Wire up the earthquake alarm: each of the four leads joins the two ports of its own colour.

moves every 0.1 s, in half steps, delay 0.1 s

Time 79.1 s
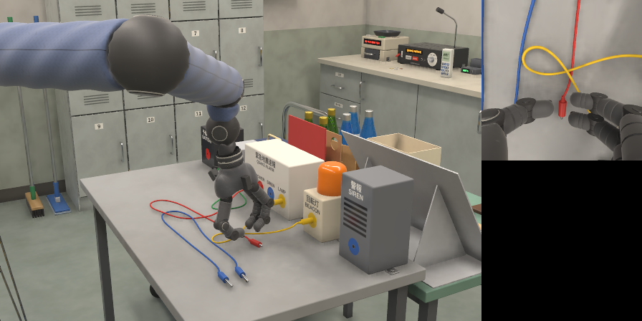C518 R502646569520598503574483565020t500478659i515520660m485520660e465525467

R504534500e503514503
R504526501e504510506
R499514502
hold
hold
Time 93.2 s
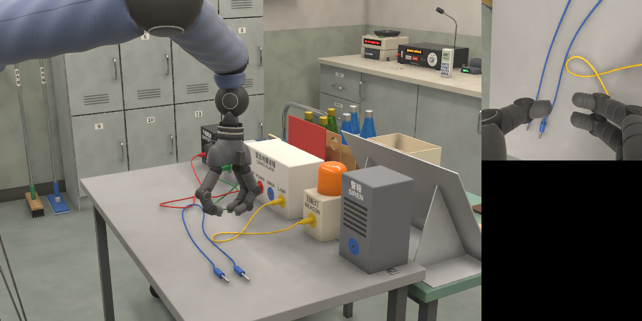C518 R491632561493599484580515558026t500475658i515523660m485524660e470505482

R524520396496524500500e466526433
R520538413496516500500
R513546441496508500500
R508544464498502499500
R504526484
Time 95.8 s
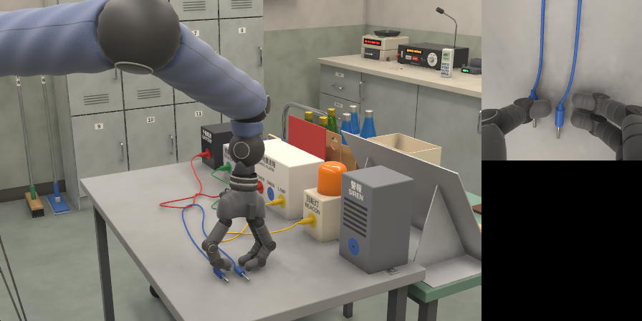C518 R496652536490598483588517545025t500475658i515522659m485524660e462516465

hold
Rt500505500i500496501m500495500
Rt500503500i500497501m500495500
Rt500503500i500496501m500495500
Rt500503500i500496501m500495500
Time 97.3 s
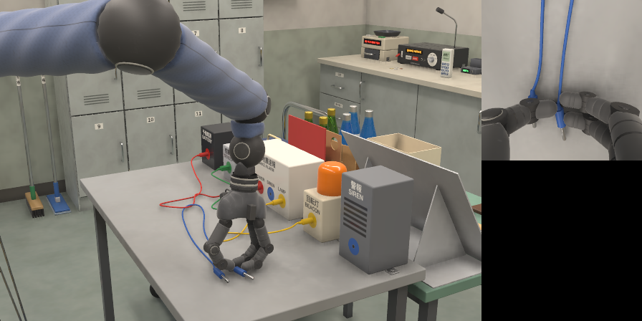C518 R496652536489598483588517545005t500482659i515505660m485514660e463516465

Rt500519489i500489492m500486493
Rt500525483i500484488m500480488
R497494501t500524483i500483488
R497476501t500522485i500484490m500481490
R498456506501498498500t500519487i500486492m500484492
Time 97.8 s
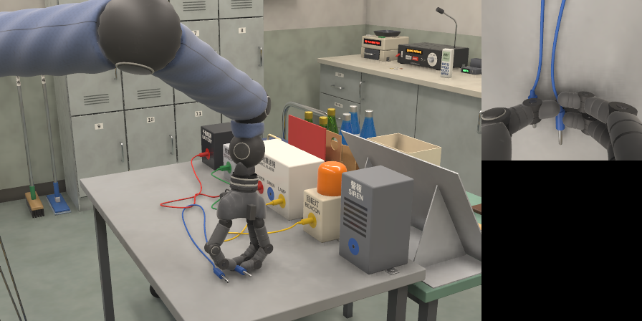C518 R496652536489598483588517545000t500486659i515504659m485512659e463516465

R496444526502484494500t500516489i500489493m500486493
R493444549506468491500t500513492i500491495m500488495
R495446571509454488500t500512492i500492495m500489495
R495454584511446489500t500514492i500491495m500488495e508476518
R494462590510442491500t500516490i500489493m500486494e514474529
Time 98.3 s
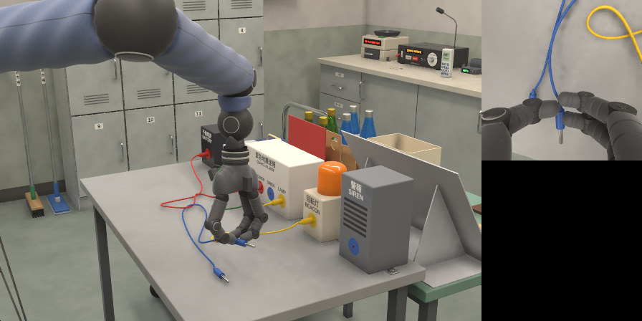C518 R496639547500599487574509566000t500485660i515504660m485512660e462512465

R495470595509440493500t500518488i500487492m500485492
R495480599507440494500t500521485i500485490m500483490
R494488601506440496500t500523484i500483489m500481489
R495492604503440497500t500525481i500482487m500479487e532486566
R497496604503440499500e532482575
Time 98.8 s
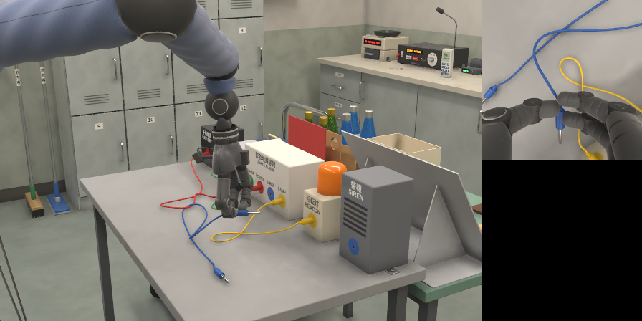C518 R495634573509599496529501596000t500486660i515503660m485512660e468506477

R498498607503440499500
R497502606503440499500
R495502605500440500500e529498578
R498504603500442500500e526494581
R509514592503452499500t500524483i500482488m500480489e522502575
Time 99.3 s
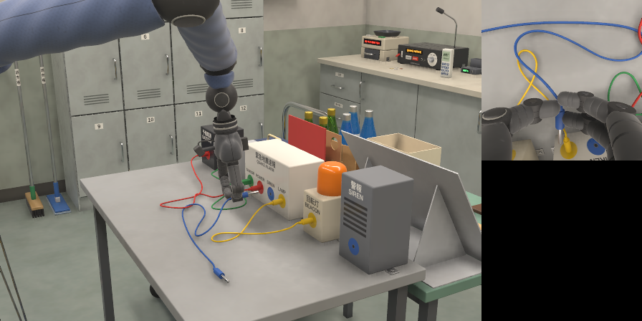C518 R495635600510599502475501597000t500486660i515503660m485512660e476503499

R522526573503466499500t500521485i500485490m500482490
R529530546501482498500t500522484i500484489m500481489
R528528526
R516518509502498501500t500519487i500486491m500484491
Rt500518488i500487492m500485492
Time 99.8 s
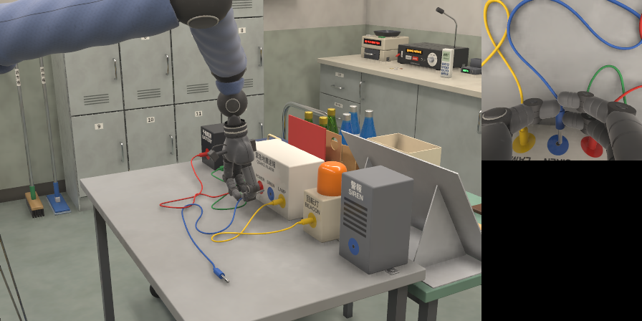C518 R501642615509599504455501589000t500486660i515503660m485512660e481505516

R498496499501500498500t500514491i500490494m500488494
Rt500513491i500491494
hold
Rt500514491
hold
R497496501
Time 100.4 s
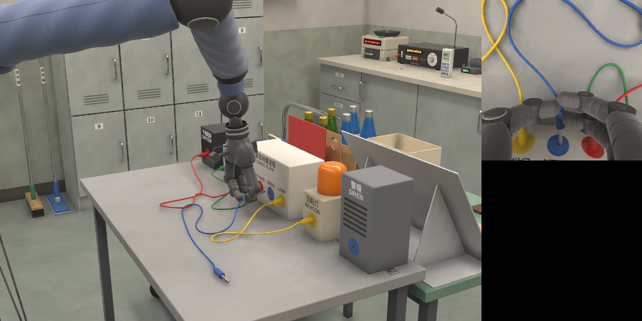C518 R502642615510599504455500589000t500486660i515504661m485512661e481506516

R499496504499502504500
R504496506496508509500
R509496510493512512500
R509496510492512514500
R508498507493508512500
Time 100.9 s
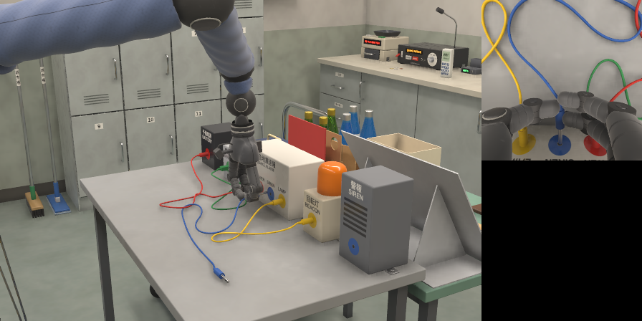C518 R503642616503600501460500592000t500486660i515504661m485512661e482506519

R507502505
R509502506
R509500506
R509496506
hold
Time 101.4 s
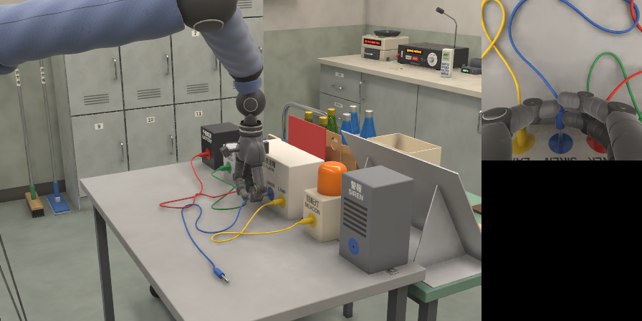C518 R506643617499600499462501593000t500486660i515504661m485512661e483507524

hold
hold
R497496501
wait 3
R509496506505500493500e499498497
R519496512508498486500e499500493
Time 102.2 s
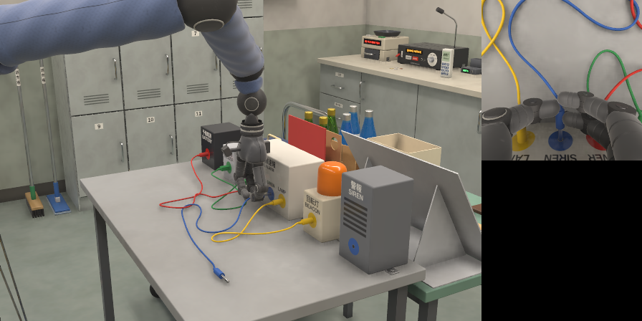C518 R506643617499600499462501593000t500486661i515503661m485512661e483507524

R522496511505496487500t500515490i500490494
R520498510503498493500t500517488i500488492m500485492
R521496513t500520486i500486491m500483490
R521496513t500522484i500484489m500481489
R516496509t500524482i500483488m500480487
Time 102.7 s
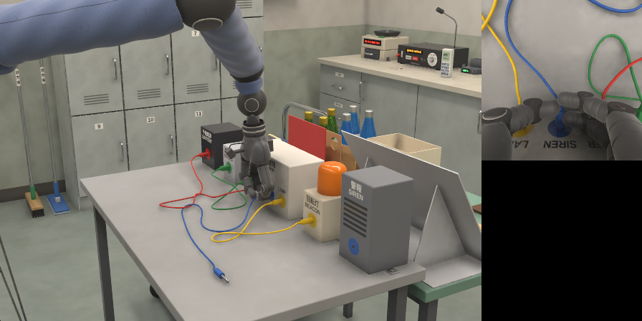C518 R511643620506600502461500592000t500486660i515503660m485512661e483507524

Rt500525481i500481487m500478487
R503496503m500478486
R497496501
R496496499
R494496498
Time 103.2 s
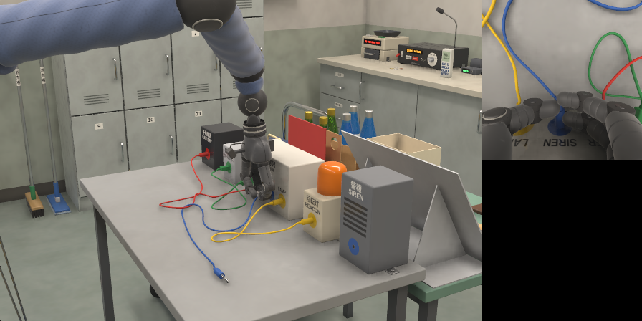C518 R511643620506600503461500592000t500486660i515502660m485512661e483507524

R497496501
R499496502t500524482i500483488m500479487
hold
Rt500525480i500482487m500478486
hold
hold
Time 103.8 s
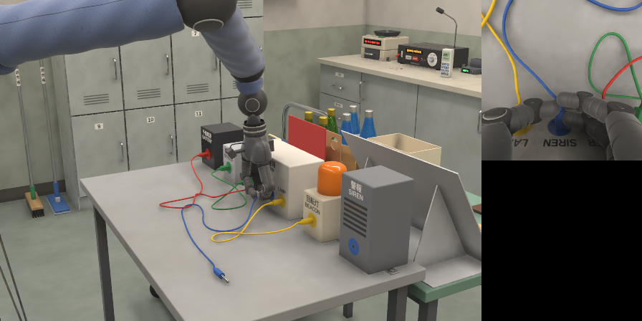C518 R511643620506600503461500592000t500486660i515502660m485512661e483507524

Rt500523483i500485489m500481488
Rt500510490i500499495m500492493
Rt500495498i500515500m500506498
R499496502t500489500i500520501m500511499
Rt500488501i500520502m500512500
Rt500491500i500510501m500508501
Rt500498499i500503500m500503500
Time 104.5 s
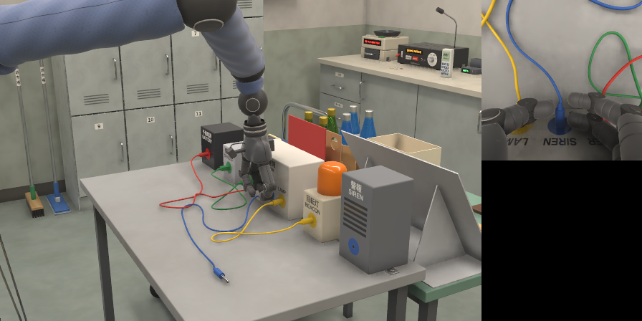C518 R512643620506600503461500592021t500477660i515520660m485521660e483507524

hold
R493486497m500499500
R483468493t500501500
R465452480500502500500e490474470
R445448461500508500500e486472449
